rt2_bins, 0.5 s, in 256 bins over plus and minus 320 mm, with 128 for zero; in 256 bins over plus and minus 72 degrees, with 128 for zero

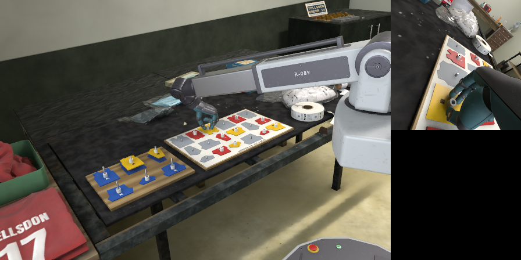R 671 -192 29, 0 0 -100, -71 -71 0, 17, tips 15 32 121, 24 67 123, 6 61 122, -8 29 70, -17 30 62. Base. Camera 84 985 662, 43 -79 -44, -89 -45 -8

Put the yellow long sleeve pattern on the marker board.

0 131 136 141 128 128 133 177 128 129 128 128 127 128 128 128 128 128 129 130 128 128 130 128 128 128
